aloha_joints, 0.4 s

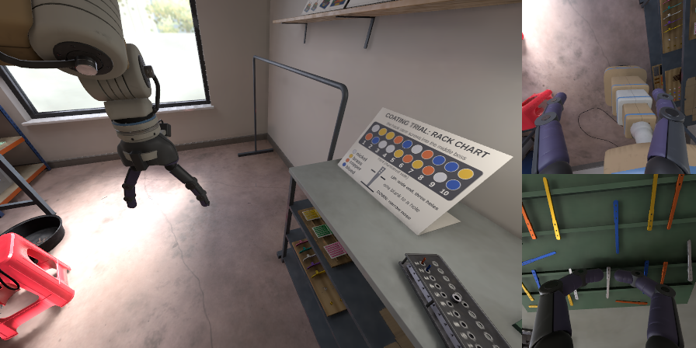R joints 37 118 -79 92 -48 21 -113, 89 -689 843, 0 0 -100, -99 -15 0, 14, tips 0 -15 130, 0 15 131. L joints 140 13 -122 92 -71 46 -107, 400 177 1058, 0 0 -100, 0 -100 0, 126, tips 0 75 146, 0 -74 147. Torso joints 450. Base. Head -2 36. Camera 111 -6 1335, 81 -2 -59, -3 -100 0
[2.446, 0.234, -2.123, 1.607, -1.235, 0.800, -1.864, 1.00, 0.000, 0.075, 0.146, 0.000, -0.074, 0.147, 0.637, 2.058, -1.377, 1.609, -0.836, 0.367, -1.976, 0.11, 0.000, -0.015, 0.130, 0.000, 0.015, 0.131, 0.450, 0.000, 0.000, 0.000, -0.032, 0.631]

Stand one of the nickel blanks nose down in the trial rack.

[2.446, 0.234, -2.123, 1.607, -1.236, 0.800, -1.864, 1.00, 0.000, 0.075, 0.146, 0.000, -0.074, 0.147, 0.639, 2.043, -1.394, 1.600, -0.822, 0.361, -1.974, 0.09, 0.000, -0.013, 0.130, 0.000, 0.012, 0.131, 0.450, 0.000, 0.000, 0.000, -0.032, 0.631]
